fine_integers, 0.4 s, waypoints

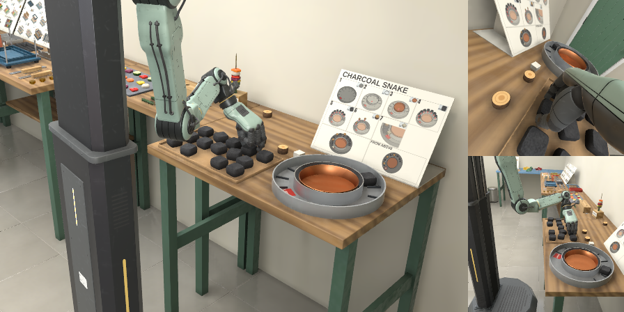R 529 141 33, 17 4 -98, 24 -97 0, 25, tips 20 26 148, 20 87 150, 8 52 88, -13 49 78. Base. Camera -647 -1196 836, 57 70 -43, 78 -63 3
52877,14077,3261,-30862,-3704,-2734,2482,2000,2574,14832,2003,8731,14964,802,5201,8765,-1340,4856,7785,0,0,0

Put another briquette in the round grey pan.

52975,13872,4546,-30886,-3570,-2736,890,2189,5175,14163,2403,6097,14353,802,5143,8220,-1339,4855,7253,1,0,-1
